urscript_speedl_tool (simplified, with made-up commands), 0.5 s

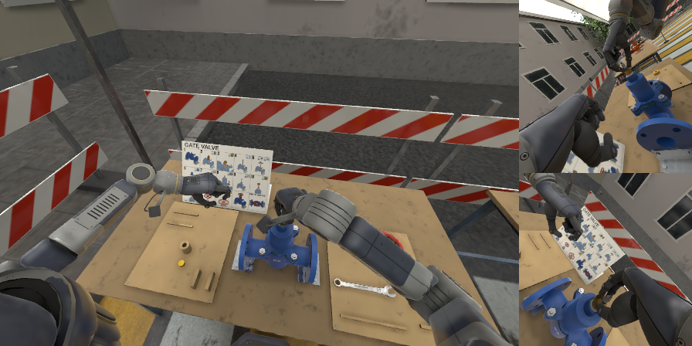R 68 476 309, -2 100 9, -24 -9 97, 12, tips 16 35 123, 23 62 124, 6 63 124, -10 43 56, -22 41 51. L -124 517 393, 44 89 9, -87 45 -18, 13, tips 18 -27 107, 17 -67 107, 6 -43 74, -10 -40 66, -22 -39 59. Base. Camera 1515, 0 70 71, 100 0 0

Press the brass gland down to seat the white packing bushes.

right: speedl(in_tool([0.000, 0.000, 0.007, 0.00, 0.00, 0.00]), a=5)
right: rq_move(207)
right: set_thumb([0.001, -0.003, -0.001])
right: set_index([0.000, 0.000, 0.000])
right: set_middle([0.000, 0.000, 0.000])
right: set_ring([0.000, 0.000, 0.000])
right: set_little([0.000, 0.000, 0.000])
left: speedl(in_tool([0.000, 0.000, 0.000, 0.00, 0.00, 0.00]), a=5)
left: rq_move(219)
left: set_thumb([0.000, 0.000, 0.000])
left: set_index([0.000, 0.000, 0.000])
left: set_middle([0.000, 0.000, 0.000])
left: set_ring([0.000, 0.000, 0.000])
left: set_little([0.000, 0.000, 0.000])
set_base([0.000, 0.000, 0.000])
